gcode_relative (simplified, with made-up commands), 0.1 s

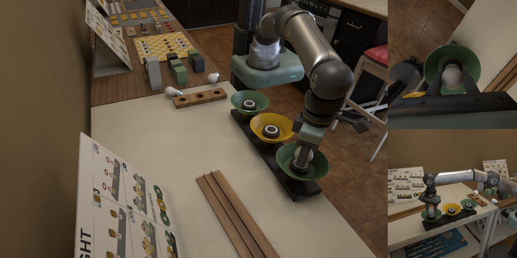R 702 -263 930, 0 0 -100, 66 -75 0, 43. Base. Camera 1055 -657 1424, -73 21 -65, 30 95 -3

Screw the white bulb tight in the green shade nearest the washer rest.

G91 G1 X-0.1 Y-0.2 Z-0.4 A0.0 B0.0 C-11.6 S38.3
